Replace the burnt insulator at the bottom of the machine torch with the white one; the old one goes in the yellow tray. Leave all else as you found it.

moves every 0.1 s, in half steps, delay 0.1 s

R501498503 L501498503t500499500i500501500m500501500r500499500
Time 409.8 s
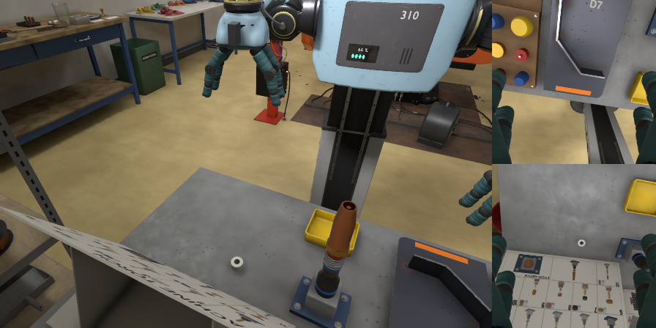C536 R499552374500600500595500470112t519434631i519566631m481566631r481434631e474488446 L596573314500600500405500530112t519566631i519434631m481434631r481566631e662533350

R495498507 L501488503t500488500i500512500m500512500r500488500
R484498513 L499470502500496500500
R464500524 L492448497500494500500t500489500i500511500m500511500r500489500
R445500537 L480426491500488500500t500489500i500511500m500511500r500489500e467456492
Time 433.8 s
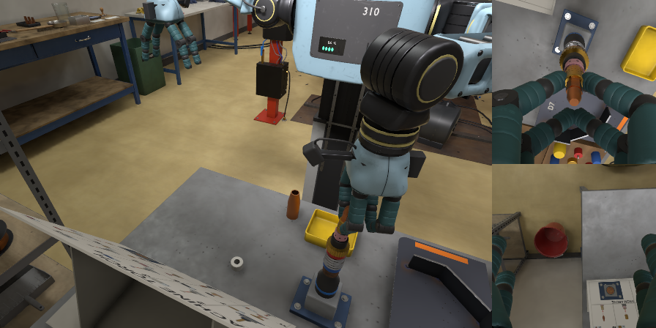C536 R454552427500600500588500452112t519434631i519566631m481566631r481434631e460510502 L541579318500600500493500600008t518512630i519488631m481495627r481505627e610528352

L493498524500340500500
L488498521500340500500
L483498517500340500500
L481498514502340501500e479490505
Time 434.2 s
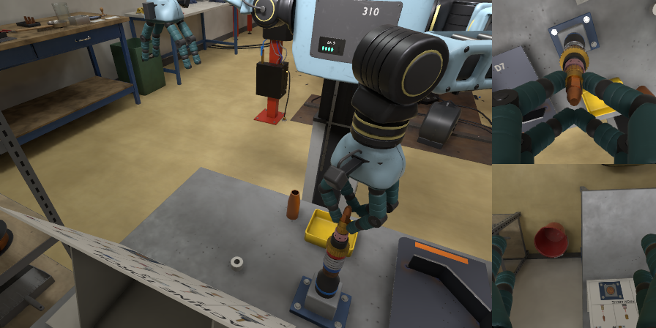C536 R454552427500600500588500452112t519434631i519566631m481566631r481434631e460510502 L539579321500600500425500566008t518512630i519488631m481495627r481505627e610528352

L480498508502342501500e472492505
L479498502500340500500
L478498497500340500500
L479498492499340502500
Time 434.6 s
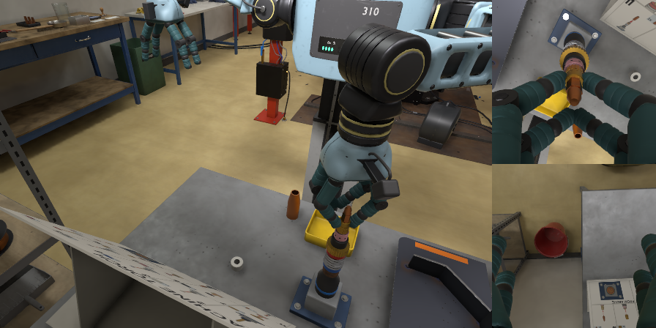C536 R454552427500600500588500452112t519434631i519566631m481566631r481434631e460510502 L535579323500600501401501484008t518512630i519488631m481495627r481505627e606527353

L482498487499342502500
L487498484498342499500
L492498480500342500500
L496498478498340499500
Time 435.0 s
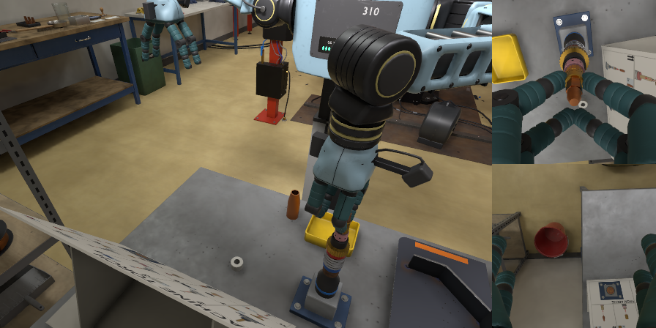C536 R454552427500600500588500452112t519434631i519566631m481566631r481434631e460510502 L532579320500600501450501414008t518512630i519488631m481495627r481505627e602527354

L502498477498340499500
L506498477498340499500
L512498479499342502500
L518498481499342502500
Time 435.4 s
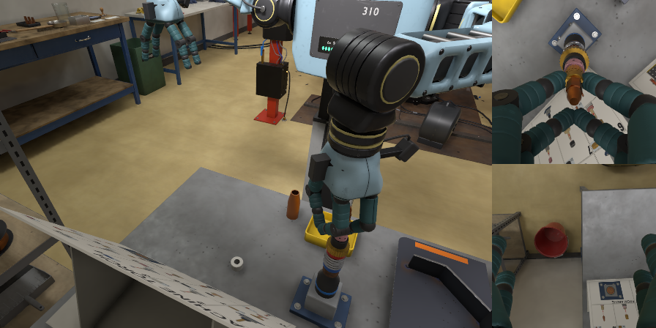C536 R454552427500600500588500452112t519434631i519566631m481566631r481434631e460510502 L532579316501600501535500406008t518512630i519488631m481495627r481505627e598527356

L522498486500342500500
L525498488500344500500
L522498493500368500500
L518498498500398500500
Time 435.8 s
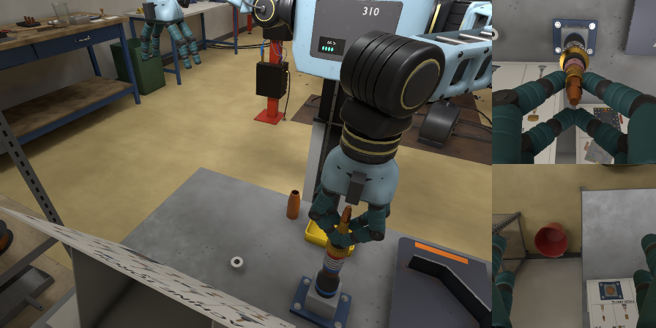C536 R454552427500600500588500452112t519434631i519566631m481566631r481434631e460510502 L535579314500600500594500466008t518512630i519488631m481495627r481505627e599527355

L513498499500438500500
hold
hold
hold
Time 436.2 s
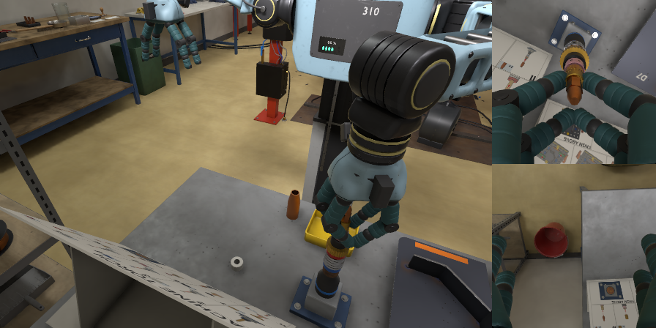C536 R454552427500600500588500452112t519434631i519566631m481566631r481434631e460510502 L536579313500600500600500501008t518512630i519488631m481495627r481505627e601527354

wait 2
L503498502500502500500t500490496i499516493m500511495r500489495
L502498501500506500500t499500500i500501500m500499500r500499500
L501498503500516500500t500502500i500498500m500498500r500502500
L499500502500532500500t500504500i500496500m500496500r500504500
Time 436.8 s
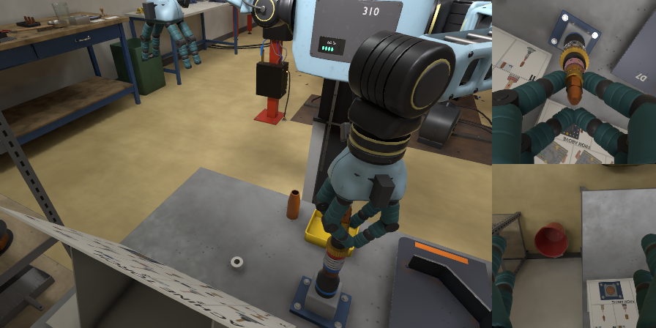C536 R454552427500600500588500452112t519434631i519566631m481566631r481434631e460510502 L536579313500600500600500501010t518513630i519487631m481494628r481506628e601527354

L492500504500570500500t501505500i500494500m500493501r500507501
L485500507500610500500t501506500i500494500m500491502r500509502
L482498512500638500500t501503501i500496500m500491503r500509503
L483498517500652500500m500493502r500507502
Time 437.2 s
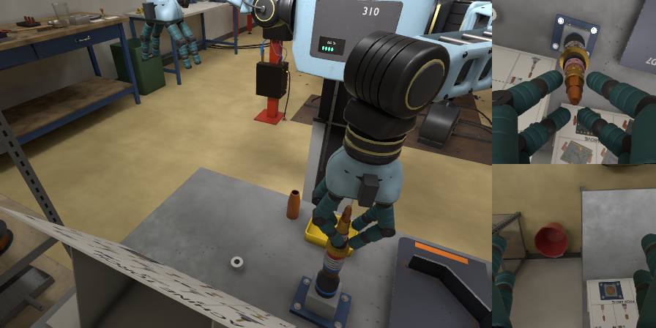C536 R454552427500600500588500452112t519434631i519566631m481566631r481434631e460510502 L535579314500600500595500469021t518519631i519482631m481488629r481512629e600527355

L488498521499656502500m500495501
L491500523499658502500r500503501
L497500525499658502500
L502500526500658500500
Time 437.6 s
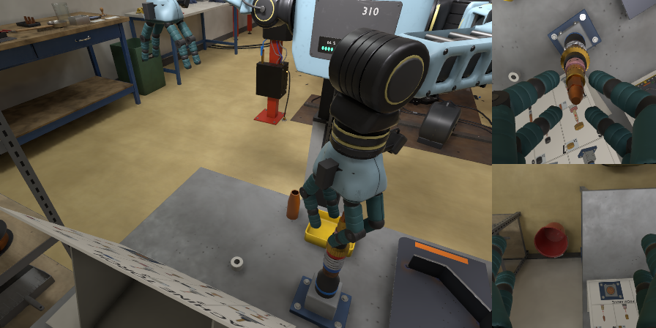C536 R454552427500600500588500452112t519434631i519566631m481566631r481434631e460510502 L532579316500600500540500408024t519520631i519480631m481481631r481519631e598527355

L507498525500658500500
L512498525500658500500
L516498523500658500500
L521500519500658500500
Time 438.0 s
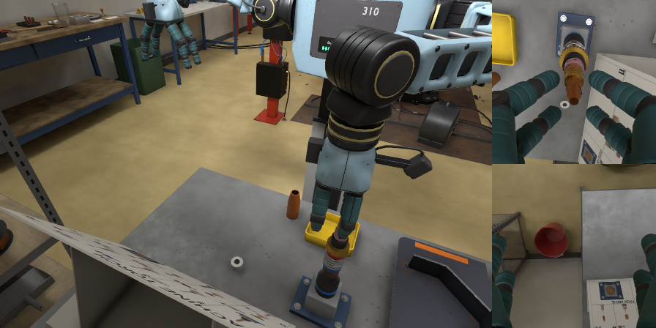C536 R454552427500600500588500452112t519434631i519566631m481566631r481434631e460510502 L532579320500600500455500411024t519520631i519480631m481480631r481520631e601527354

L524500514500658500500
L528500509500658500500
L528498505500658500500
L529498501500658500500
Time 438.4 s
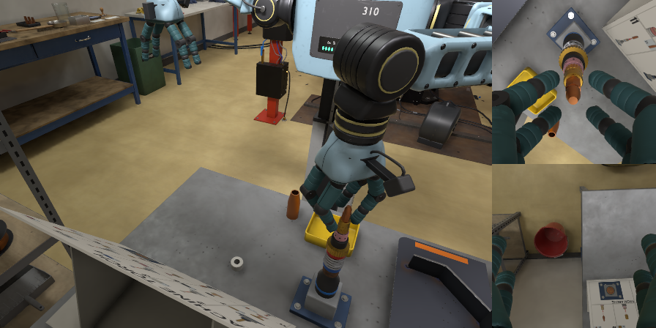C536 R454552427501600500588500452112t519434631i519566631m481566631r481434631e460510502 L535579323500600500402500478024t519520631i519480631m481480631r481520631e606528353

L529498493500656500500
L525500488500656500500
L521500483500658500500
L518500481501658498500
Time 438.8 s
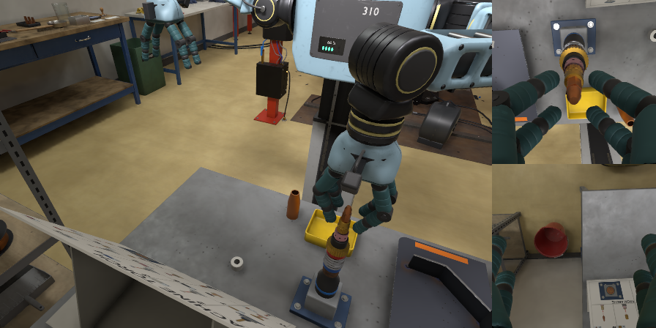C536 R454552427500600500588500452112t519434631i519566631m481566631r481434631e460510502 L539579321500600500427500569024t519520631i519480631m481480631r481520631e610528352

L512498479500658500500
L506498477500658500500
L502498477500658500500
L496500478500654500500
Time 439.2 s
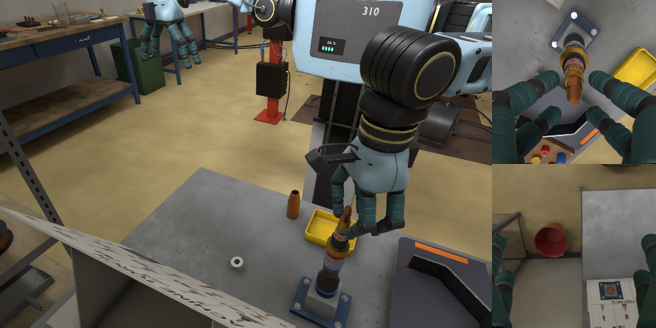C536 R454552427500600500588500452112t519434631i519566631m481566631r481434631e460510502 L541579318500600500495500600024t519520631i519480631m481480631r481520631e610528352

L495500482500632500500
L495500487500602500500
L497498493500562500500
hold
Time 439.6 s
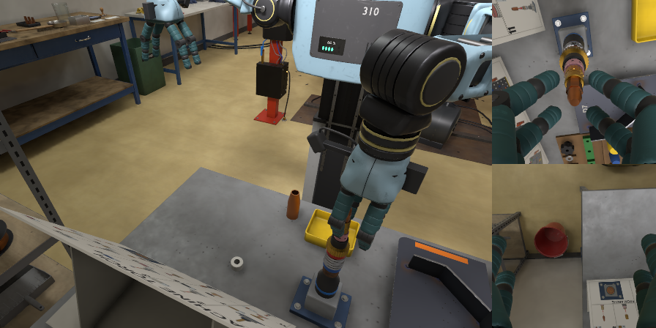C536 R454552427500600500588500452112t519434631i519566631m481566631r481434631e460510502 L540579315500600501569499572024t519520631i519480631m481480631r481520631e606529353

hold
hold
hold
hold
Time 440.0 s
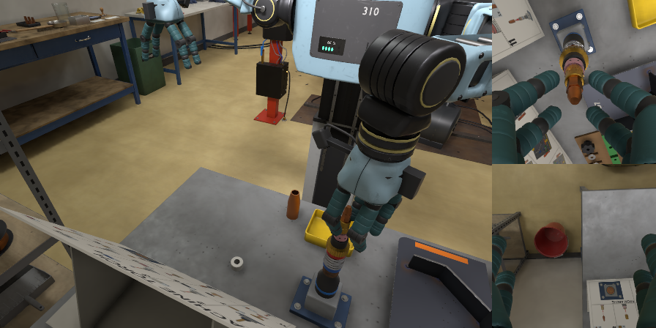C536 R454552427500600500588500452112t519434631i519566631m481566631r481434631e460510502 L539579314500600501575499566024t519520631i519480631m481480631r481520631e606529353

L503500502t500494500i500505500m500504501r500495500
hold
L504500501499498502500t500494500i500505500m500504500r500495500
L506500502499496502500t500496500i500505500m500506500r500495500
L506500502500488500500t500497498i500504498m500505498r500496498
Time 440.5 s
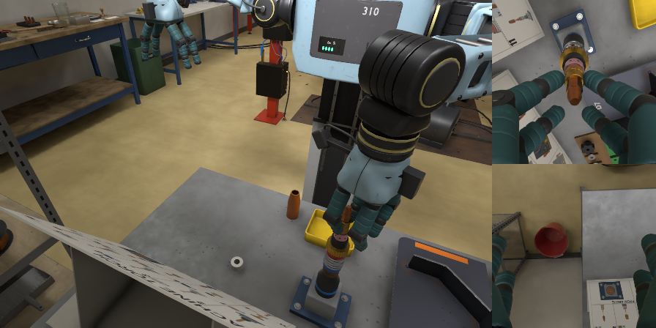C536 R454552427500600500588500452112t519434631i519566631m481566631r481434631e460510502 L539579315500600500575500567013t519514632i519485631m481485631r481514631e606529353

L507500505500476500500t500490495i500514494m500514494r500487494
L508500510500436500500t500483491i500524487m500523487r500477487
L511498515500394500500t500480490i500529484m500526485r500475485e518490498
L511498522500362500500m500520488r500480488e521490498
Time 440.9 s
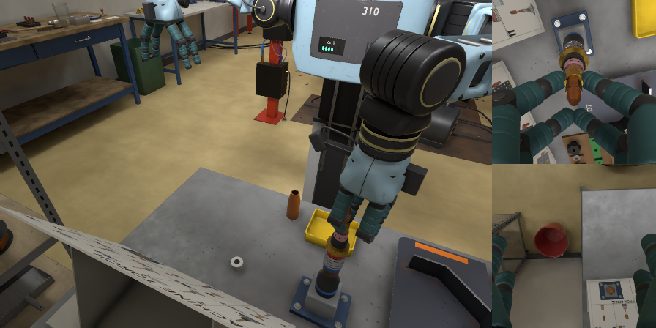C536 R454552427500600500588500452112t519434631i519566631m481566631r481434631e460510502 L540579316500600500553500585009t519512630i519487630m481495627r481505627e608528352

L507498525500348500500i500528484m500520488e514494497
L503498527500342500500
L499498526500342500500
L493498524500340500500
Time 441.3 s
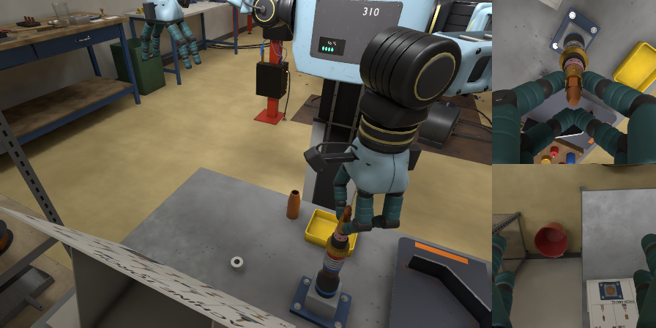C536 R454552427500600500588500452112t519434631i519566631m481566631r481434631e460510502 L541579319500600500482500598008t519512630i519487630m481495627r481505627e610528352

L488498521500340500500
L484498516500340500500
L482498512500340500500
L480498508499340502500
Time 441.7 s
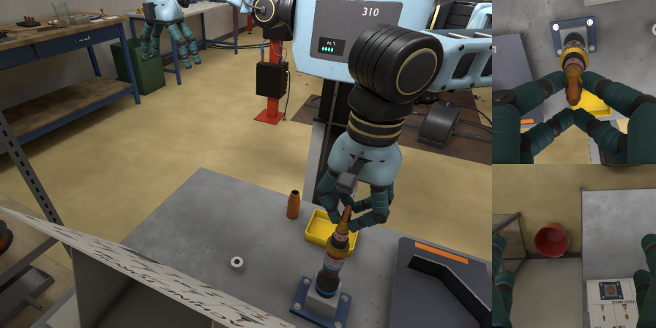C536 R454552427500600500588500452112t519434631i519566631m481566631r481434631e460510502 L538579322501600500412501548008t519512630i519487630m481495627r481505627e609527352

L479498502499340502500
L480498498499342502500
L481498492500342500500
L485498487500340500500
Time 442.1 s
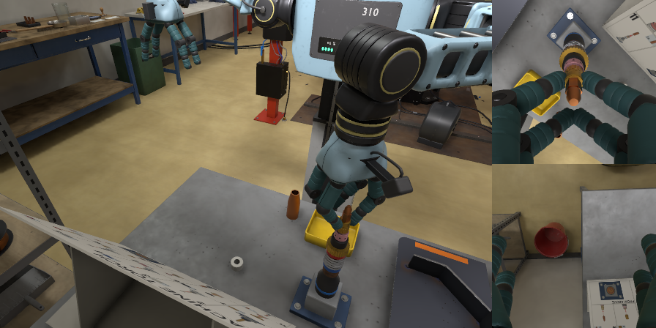C536 R454552427500600500588500452112t519434631i519566631m481566631r481434631e460510502 L534579322500600500407500463008t519512630i519487630m481495627r481505627e606527353

L487498484500340500500
L492498480499340502500
L496498478499340502500
L503498478500340500500
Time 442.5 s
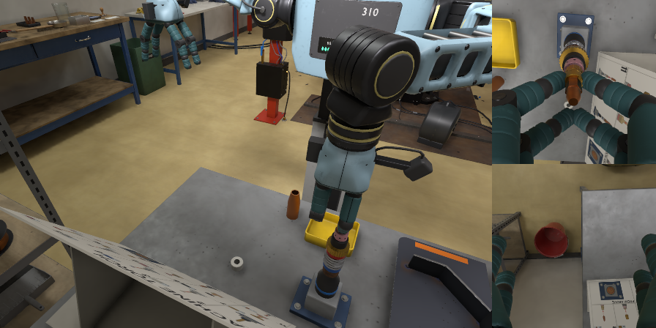C536 R454552427500600500588500452112t519434631i519566631m481566631r481434631e460510502 L532579319500600500470500405008t519512630i519487630m481495627r481505627e601527355

L508498479500342500500
L512498479500342500500
L517498483498342499500
L522498486498340499500
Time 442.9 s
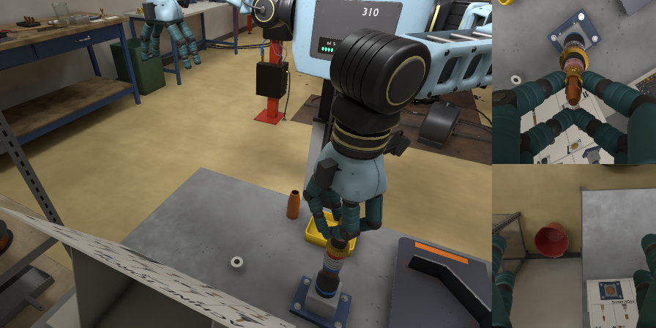C536 R454552427500600500588500452112t519434631i519566631m481566631r481434631e460510502 L532579315500600500555500416008t519512630i519487630m481495627r481505627e598527355

L524498490500344500500
L523498494500368500500e515494496
L518498498500398500500e509492497
L513498499500438500500
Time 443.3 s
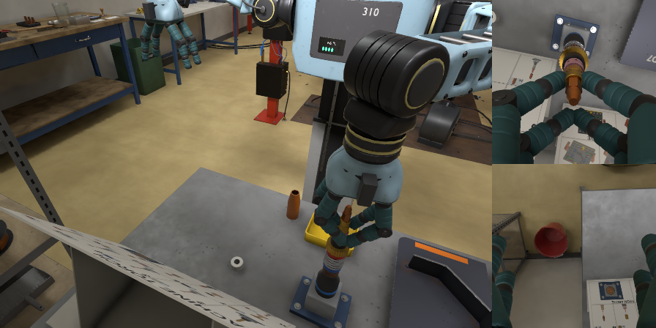C536 R454552427500600500588500452112t519434631i519566631m481566631r481434631e460510502 L536579313500600500599500488008t519512630i519487630m481495627r481505627e601526355

hold
hold
hold
hold
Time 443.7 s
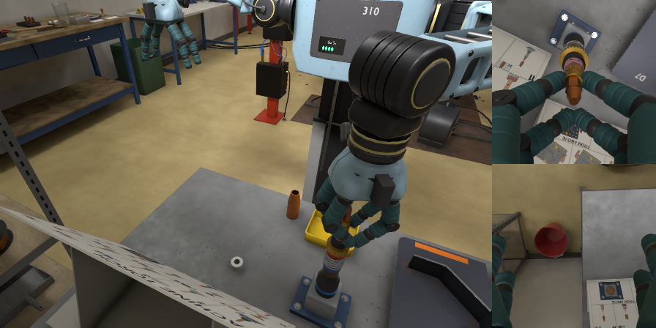C536 R454552427500600500588500452112t519434631i519566631m481566631r481434631e460510502 L536578313500600500600500502008t519512630i519487630m481495627r481505627e601526354

hold
L503498502500502500500t500490496i500515493m500510495r500490495
L502498501500506500500t499500500i500499500m500499500r500499500
L501498503500516500500t500502500i500498500m500498500r500502500
L498498503500532500500t500504500i500496500m500496500r500504500
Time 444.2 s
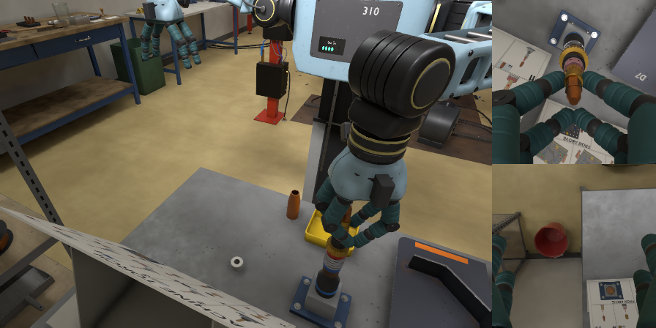C536 R454552427500600500588500452112t519434631i519566631m481566631r481434631e460510502 L536578313500600500600500500011t518513630i519486630m481493628r481506628e601526354

L492500504500568500500t500504500i500496500m500497500r500504500
L487500505500606500500i500497500
L483500510500632500500m500495501r500505501
L484498516500646500500t500502500i500499500m500493502r500507502
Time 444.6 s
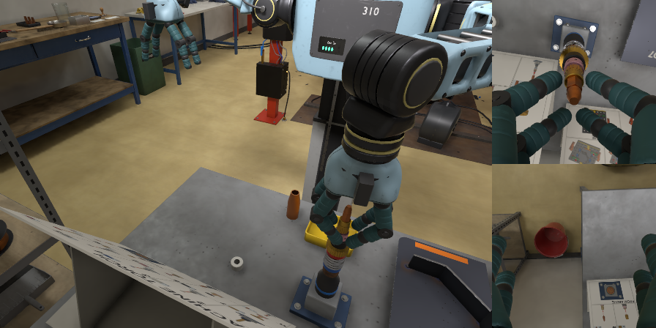C536 R454552427500600500588500452112t519434631i519566631m481566631r481434631e460510502 L534578314500600500588500453019t518518630i519482630m481489628r481511628e599526355

L486498520500650500500i500498501m500492503r500508503
L491498523499652502500
L496500524499652502500t500501501m500496502r500505502
L500500524500650500500m500497501
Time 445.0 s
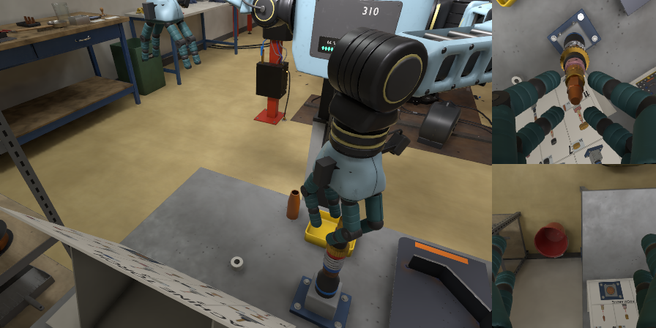C536 R454552427500600500588500452112t519434631i519566631m481566631r481434631e460510502 L532578317500600500534500406022t518519630i519481631m481482631r481517630e598526356

L507498525500650500500
L510498524500650500500
L516498523500652500500
L518498520500652500500
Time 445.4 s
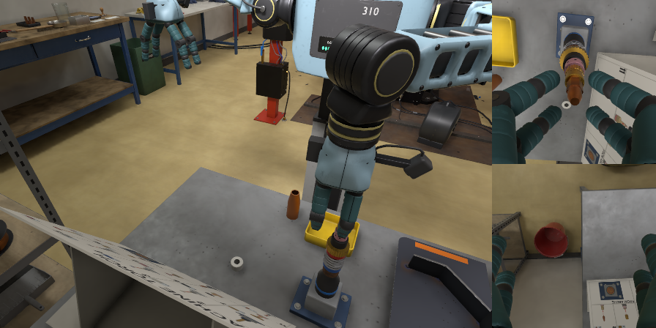C536 R454552427500600500588500452112t519434631i519566631m481566631r481434631e460510502 L532578320500600500453500412023t518520631i519480631m481480631r481520631e601527355

L523498516500652500500
L525498513502652501500
L527500507502650501500
L528500502500650500500
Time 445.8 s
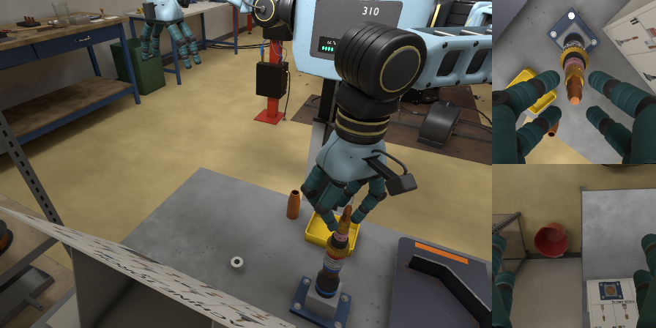C536 R454552427501600500588500452112t519434631i519566631m481566631r481434631e460510502 L535578323500600500403500477023t518520631i519480631m481480631r481520631e606527353

L527500497500650500500
L525500493500652500500
L524500487500652500500
L520500485500652500500
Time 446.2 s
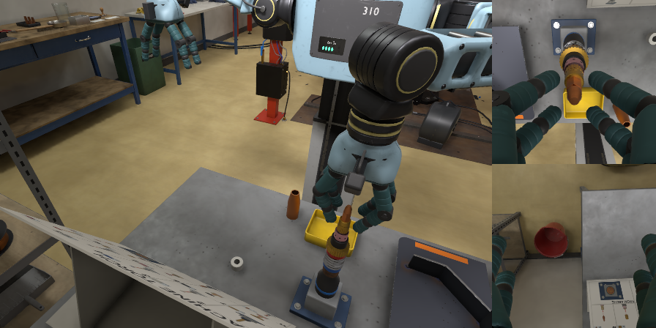C536 R454552427500600500588500452112t519434631i519566631m481566631r481434631e460510502 L539578322500600500424500565023t518520631i519480631m481480631r481520631e610528352

L515498481500652500500
L512498479500648500500
L508498481500626500500
L505500486500598500500
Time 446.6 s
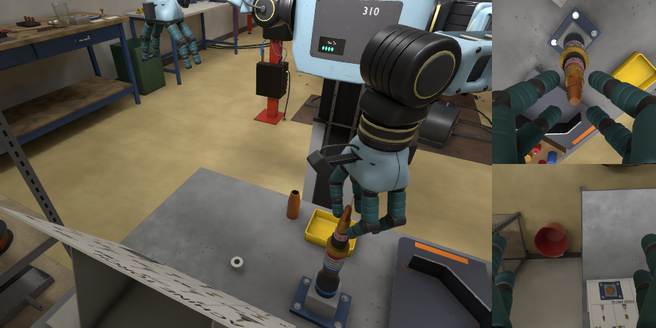C536 R454552427500600500588500452112t519434631i519566631m481566631r481434631e460510502 L541578318500600500495500600023t518520631i519480631m481480631r481520631e610528352

L503500492500560500500
hold
L503498499
hold
